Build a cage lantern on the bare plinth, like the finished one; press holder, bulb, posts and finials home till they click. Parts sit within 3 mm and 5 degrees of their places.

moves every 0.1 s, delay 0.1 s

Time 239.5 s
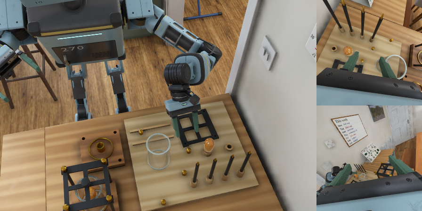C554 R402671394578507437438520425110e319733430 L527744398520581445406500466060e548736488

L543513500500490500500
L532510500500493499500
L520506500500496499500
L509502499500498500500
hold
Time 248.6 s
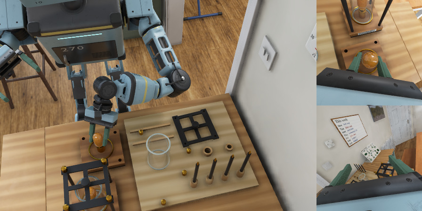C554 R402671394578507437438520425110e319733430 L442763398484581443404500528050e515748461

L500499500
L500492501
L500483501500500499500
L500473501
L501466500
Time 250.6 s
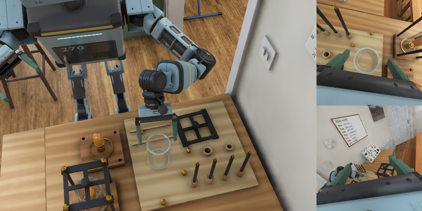C554 R402671394578507437438520425110e319734430 L499744390509582443401500485110e539733473

hold
hold
L500500484499500500500
L500500469
L499500467499501500500
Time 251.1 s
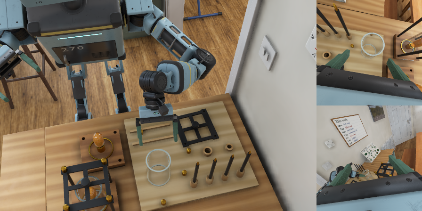C554 R402671394578507437438520425110e319733430 L499744387509581443401500485110e538733472

L499499474
L500500486
L501500495499500500500
hold
hold
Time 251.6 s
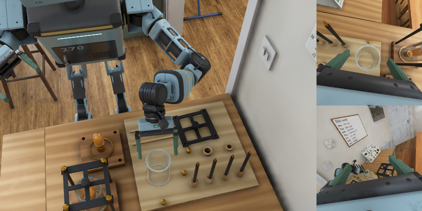C554 R402671394578507437438520425110e319733430 L499745376508581442401500486110e533732466

hold
L500509495
L501519491
L501527492
L501528496499500500489
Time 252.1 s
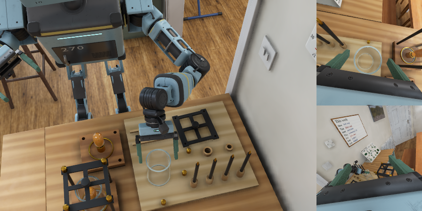C554 R402671394578507437438520425110e319734430 L499750374508581442401500486110e533733466

L500524499
L501518500
L500510500
hold
hold
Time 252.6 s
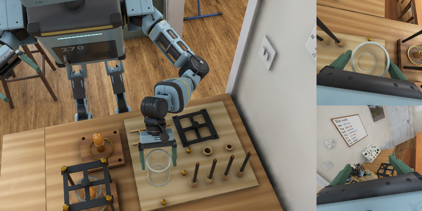C554 R402671394578507437438520425110e319733430 L500760373508580441401500486099e533739469

L500500500500500500483
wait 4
L500500500500500500494
hold
hold
L500494500
L500487501
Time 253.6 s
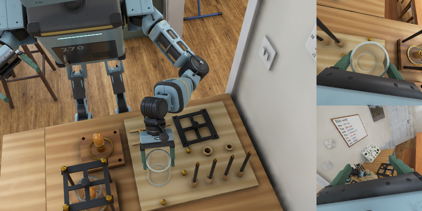C554 R402671394578507437438520425110e319734430 L499760373508580441401500486086e533739469

L497479501
L493474504500501500500
L482468508500504500500
L472465513500506500500
L465463516500508500500
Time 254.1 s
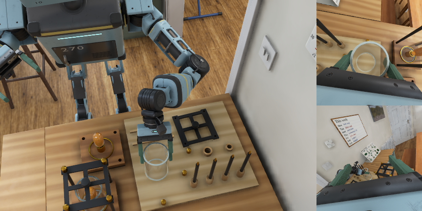C554 R402671394578507437438520425110e319733430 L496748375507580441401500488086e532734466

L462463517500508500500
L461466517500508500500
L459468518501509500500
L457472519501509500500
L454475520500509500500
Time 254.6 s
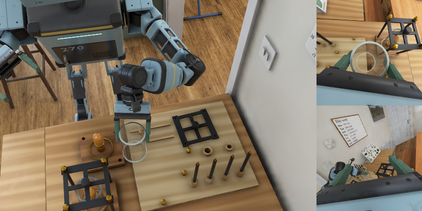C554 R402671394578507437438520425110e319734430 L476730383498581441400500503086e526726459

L452482522500510500500e484483487
L452488523500511500500e486481489
L453493522500511500500e484487489
L457498519500510500500
L470506513500507500500
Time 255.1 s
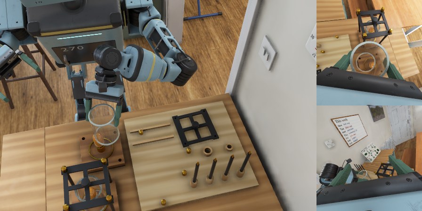C554 R402672394578507437438520425110e319734430 L450721395487580442402500522086e517718451

L485513507
L495511503
L499504501
hold
hold
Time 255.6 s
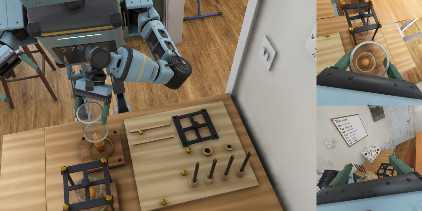C554 R402671394578507437438520425110e319734430 L441725398483580443404500528086e513720450

hold
hold
L501510500
L501521500
L500530500
L500533500499500501500
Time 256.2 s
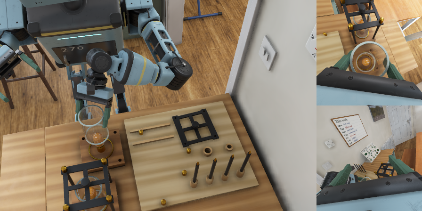C554 R402672394578507437438520425110e319734430 L442730398484580443404500528086e514723451

L500535500
L501535501
L500533501
L500531500
L500523500
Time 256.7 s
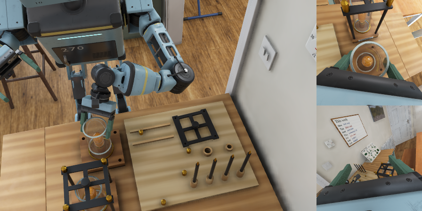C554 R402671394578507437438520425110e319734430 L442749398483580442404500528086e517734455

L501516501
L500510501
L500508500
L500505500
hold
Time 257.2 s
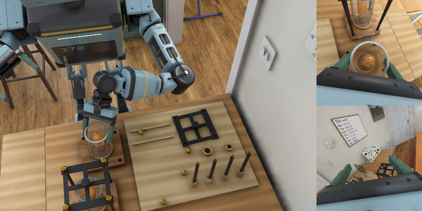C554 R402671394578507437438520425110e319734430 L442756398483580442404500528087e518739457

hold
L500500500
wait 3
L500500500500500500516
hold
hold
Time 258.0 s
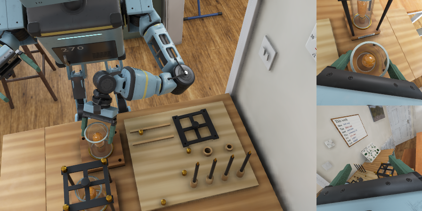C554 R402671394578507437438520425110e319734430 L442756398483580442404500528101e518739457

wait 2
L500495500
L500489500
L500481500
L501475500
L506470498499499500500
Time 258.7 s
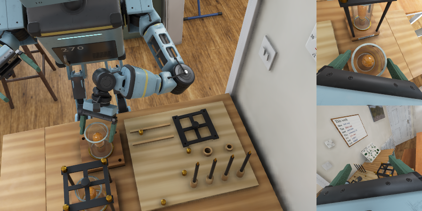C554 R402671394578507437438520425110e319734430 L442752398483580442404500528102e518737456

L514470494500497500500
L527473489500495500500
L538478484500493500460
L545481482500491500460
L546481481500491500460
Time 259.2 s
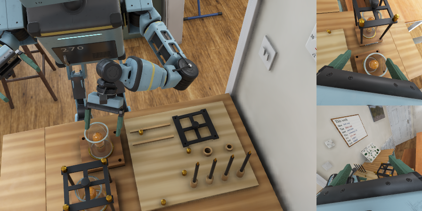C554 R402671394578507437438520425110e319734430 L452737394487580441402500521096e522729456

L546483481499491500460
L547485481499491500467
L548487481500490500500
L548491481500490500500
L549494480499490500500
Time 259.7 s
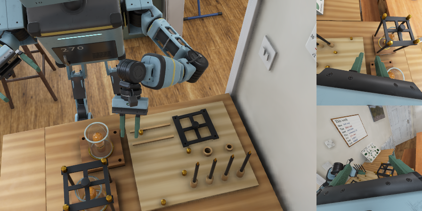C554 R402671394578507437438520425110e319734430 L478728384497579439400500504034e530723461

L549496480499491499500
L549498481500491499500
L549500481500490500500
L548501480499490500500
L549503480499490500500
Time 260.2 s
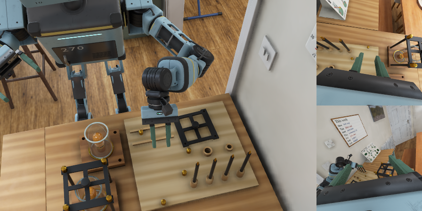C554 R402671394578507437438520425110e319734430 L504727374508579440401500487034e535720465

L547504481499491500500
L545504483499491500500
L536504486500493499500
L525503490500495499500
L513502494
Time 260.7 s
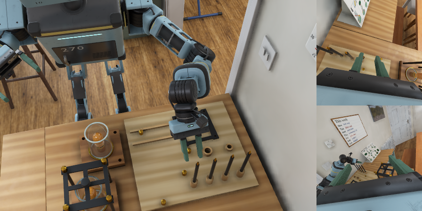C554 R402671394578507437438520425110e319734430 L528729365518579441404500471034e536718465

hold
L501500500
L500500501500499500500
hold
hold
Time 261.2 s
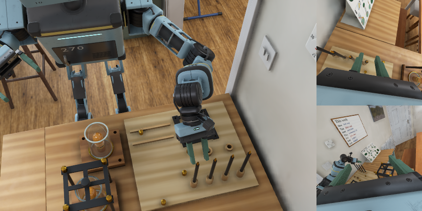C554 R402671394578507437438520425110e319734430 L532729364520579442405500468034e536718465

L500509500
L500519500
L500526500
L500527500
L500528501
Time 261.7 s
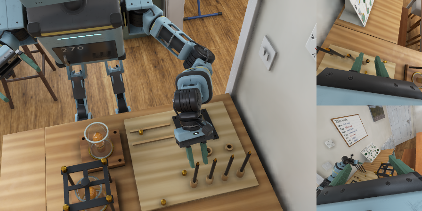C554 R402672394578507437438520425110e319734430 L532738364520579442405500468034e536721466

L500527501500501500490
L500522500
L500516500
L500509500
hold
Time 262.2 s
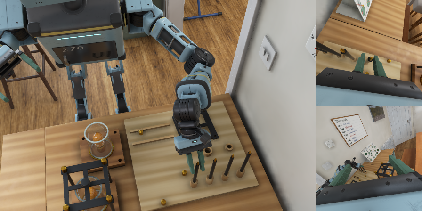C554 R402671394578507437438520425110e319734430 L532749364519579442405500469024e537728468

hold
L500499500500500501476
hold
L500500500
hold
hold
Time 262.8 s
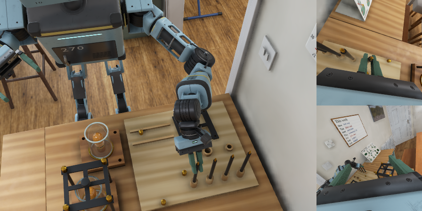C554 R402671394578507437438520425110e319734430 L532749364519579442405500469011e537728469

hold
L500492500
L500483500
L500473500
L500468500
L499461501
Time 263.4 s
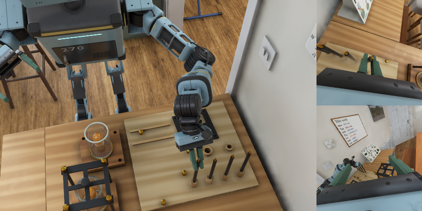C554 R402671394578507437438520425110e319734430 L532741364519579442405500469011e537725468

L497456501
L493451503
L487451506
L478456510500502499500
L468465514500505499500
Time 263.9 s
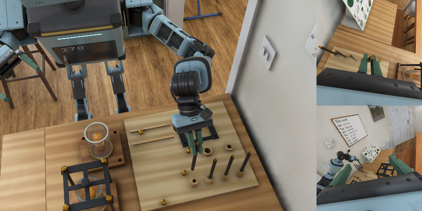C554 R402671394578507437438520425110e319734430 L528717366519579441405499469011e535713463

L458479517500509500500
L452494519500511500500
L450507519500511500500
L450513518500511500500
L450517515500510500500
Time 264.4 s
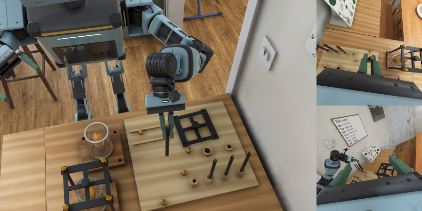C554 R402672394578507437438520425110e319734430 L504711375509578439401500486011e533712462

L449519512501509501500
L449519509501509501500
L449519507500510500500
L449520505500510500500
L449520504500509500500
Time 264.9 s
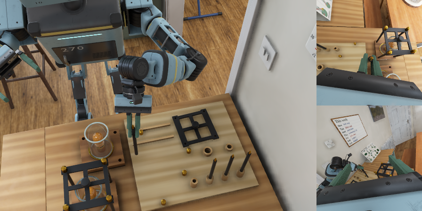C554 R402671394578507437438520425110e319734430 L477721380498579438400500503011e528718458

L449520502500509500500
L449520501500509500500
L450520500500509500500
L450520499500509500500
L452520498500509500500
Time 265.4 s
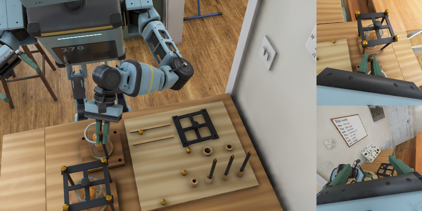C554 R402671394578507437438520425110e319734430 L449732381488579440402500520011e515723451

L455518498500508500500
L464515498500506500500
L475510499500504501500
L488505500
L497501500500501500500
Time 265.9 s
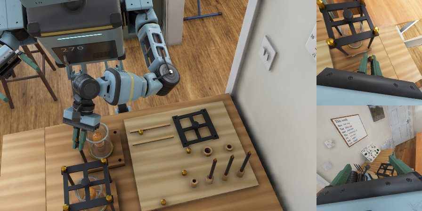C554 R402671394578507437438520425110e319734430 L430740380481579441405500531011e503727447

hold
L500500500
hold
L500500500
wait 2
L500506500
L500513500
L501515500
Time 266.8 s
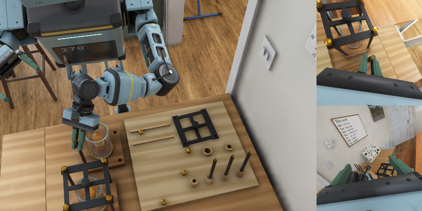C554 R402671394578507437438520425110e319734430 L430741379481579442405500531011e502728447

L501512500
L500510500
L500507500
L500507499500500500500
L500507499
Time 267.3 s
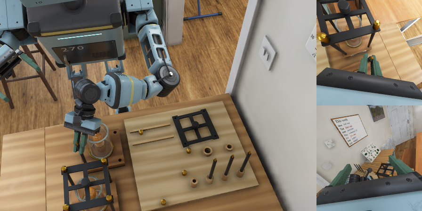C554 R402671395578507437438520425110e319734430 L430746380481578441405500531011e503730448

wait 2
L500503499
L500499499
L499498499
L498498499
L499501500
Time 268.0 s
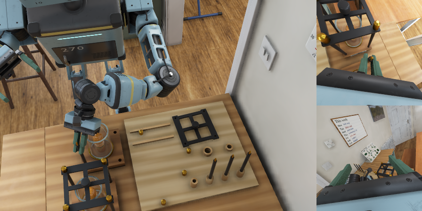C554 R402672394578507437438520425110e319734430 L430745379481579441405500531011e503730448

L500504500
L500506500
L500505500
L500503500
hold
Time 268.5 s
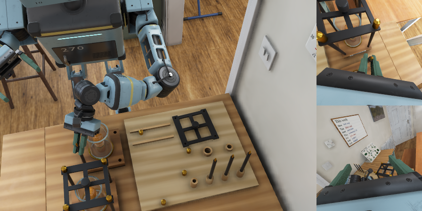C554 R402671394578507437438520425110e319734430 L430747379481579441405500531011e503731448

hold
hold
L500504500
L500508500
L500511500501500499500
L500511500
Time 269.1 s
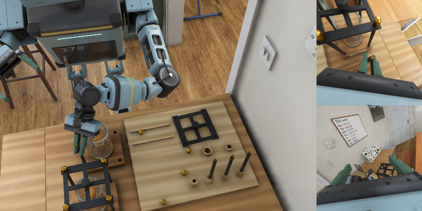C554 R402671394578507437438520425110e319734430 L430749379481579441405500531011e503732448

L500513501502500499500
L501517501503500499500
L501518500504500499500
hold
hold
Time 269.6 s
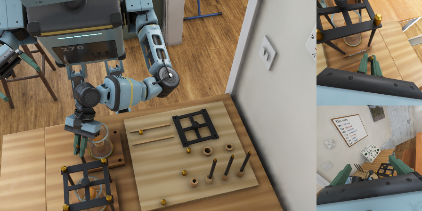C554 R402671395578506437438520425110e319734430 L430750379481578441405501531011e503733448

hold
L500511501503500499500
L500506500502500499500
L500502500501500500500
L500498500500500500500
hold
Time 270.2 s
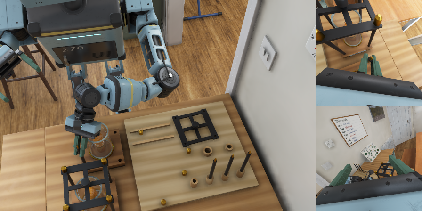C554 R402672394578507437438520425110e319734430 L430750379481579441405501531011e503733448

hold
hold
L500500500
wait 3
L500500500500500500517
hold
hold
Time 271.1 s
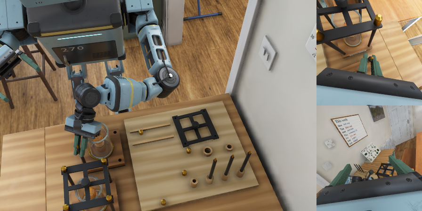C554 R402671394578507437438520425110e319733430 L430750379481579441405501531019e503733448

hold
L500497500
L500488500
L500477500
L500469500
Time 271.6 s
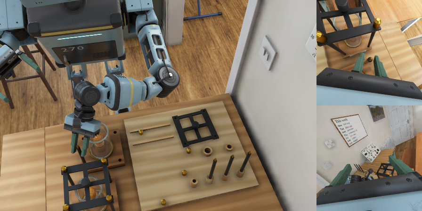C554 R402671394578507437438520425110e319734430 L430746379481579441405501531028e503731448

L504466500500499500500
L515467499500497500500
L529472497500495500506
L543479495500493500500
L551485494500491500500
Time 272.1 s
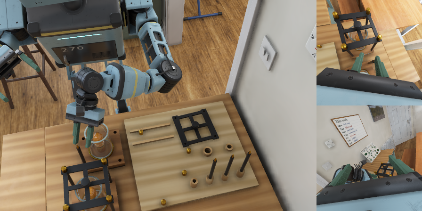C554 R402671394578507437438520425110e319734430 L438730378484579440403500526034e505722446

L554487493500490500500
L554489494500490500500
L555490494500490500500
L555492494500490500500
L556494494500490500500
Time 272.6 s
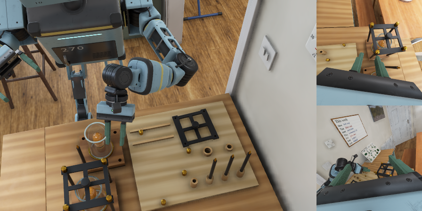C554 R402671394578507437438520425110e319734430 L467724375495578438400500508034e519719452

L556496494500490500500
L556499493500490500500
L555501493500490500500
L555503494500490500500
L555504494500490500500
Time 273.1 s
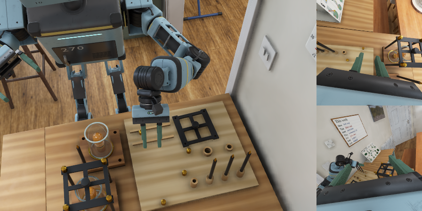C554 R402671394578507437438520425110e319734430 L497723372506579438401500490034e531718460

L556505494500489500500
L556506494500489500500
L555507494500490500500
L554508495500491500500
L553508495500491499500
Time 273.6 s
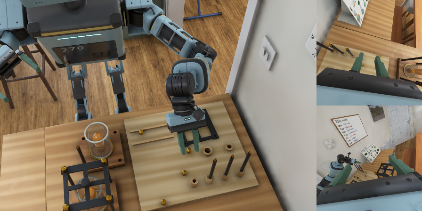C554 R402671394578507437438520425110e319734430 L527726370517579441404500471034e538718467

L547508495500491499500
L535506496499493500500
L523504498499495500500
L511502500
hold
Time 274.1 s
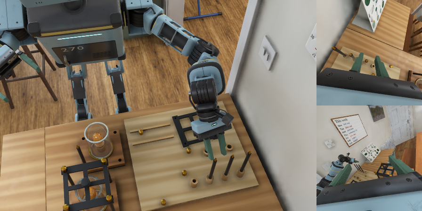C554 R402671394578507437438520425110e319734430 L547729368525579443408500460034e540718469

hold
hold
hold
L500510499
L500519499
L500526499
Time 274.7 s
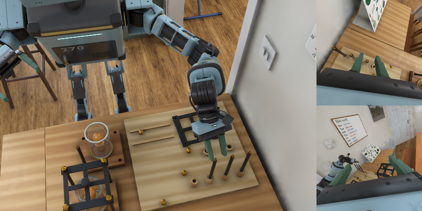C554 R402671394578507437438520425110e319734430 L547732368525578443408500460034e540718470

L500527500
L500528500
L500527500500500500490
L500523500
L499516499
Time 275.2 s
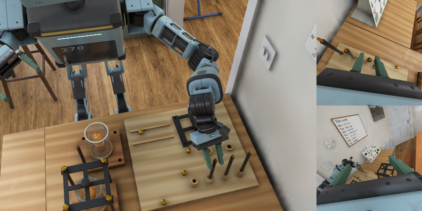C554 R402671394578507437438520425110e319734430 L547746368525579443408500460025e541725472

L499508499
hold
hold
L500500501501501500476
hold
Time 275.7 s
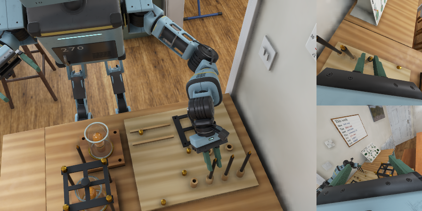C554 R402671394578507437438520425110e319734430 L546749368525579443408500460021e541727473

L500500500500500500500
hold
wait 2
L500492500
L500483500
L500473500
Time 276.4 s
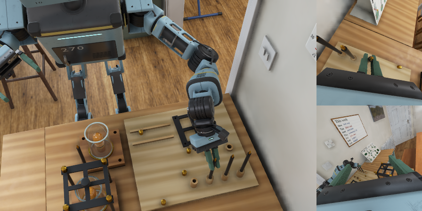C554 R402672394578507437438520425110e319734430 L546749368525579444408501460011e541727472

L498469501
L489470503500501500500
L477475506500503501500
L464486509500505500500
L454495511500506500500
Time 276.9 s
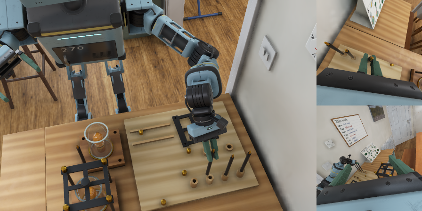C554 R402671394578507437438520425110e319734430 L542734369523579443407500462011e540721470

L450501512500506500500
L449501512500506500500
L449502512500506500500
L450503512500506501500
L451505512501506501500
